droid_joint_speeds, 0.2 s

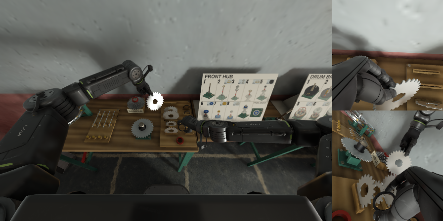R joints 75 58 -114 127 -1 -28 75, 423 -86 950, 22 25 -94, 63 70 33, 25, tips 13 13 104, 13 64 105, 6 37 55, -9 35 50, -18 34 45. L joints 77 31 -82 78 75 -70 90, 608 86 1015, -22 -56 -80, -74 -43 51, 0, tips 13 -33 104, 19 -43 105, 6 -43 105, -8 -35 47, -18 -35 43. Torso joints 812. Base. Head 0 52. Camera 130 0 1475, 61 0 -79, 0 -100 0

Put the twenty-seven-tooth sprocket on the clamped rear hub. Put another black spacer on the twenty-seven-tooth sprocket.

[-0.45, -0.03, 0.43, 0.08, 0.04, -0.20, 0.72, 0.88, 0.000, 0.000, 0.000, 0.000, 0.000, 0.000, 0.000, 0.000, 0.000, 0.000, 0.000, 0.000, 0.000, 0.000, 0.000, -0.33, 0.56, 0.29, 0.44, 0.41, 0.21, 0.48, 1.00, 0.000, 0.000, 0.000, 0.000, 0.000, 0.000, 0.000, 0.000, 0.000, 0.000, 0.000, 0.000, 0.000, 0.000, 0.000, 0.000, 0.000, 0.000, 0.00, 0.00, 0.00]
